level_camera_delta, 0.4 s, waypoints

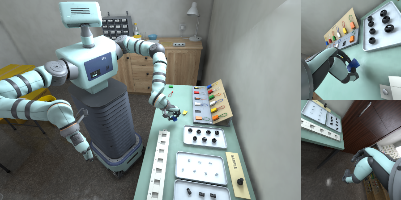R -274 525 334, 0 100 0, 63 0 -77, 16, tips 14 19 91, 14 60 92, 5 36 62. L 97 647 634, 0 100 -1, -89 0 -46, 8, tips 15 -24 90, 15 -52 92, 5 -37 54. Base. Camera 688, -4 62 79, 100 6 0

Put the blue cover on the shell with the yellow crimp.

R500500500500500500501t500500500m500500500 L501483500499535499492t501490495i502511494m500500500 B500500500
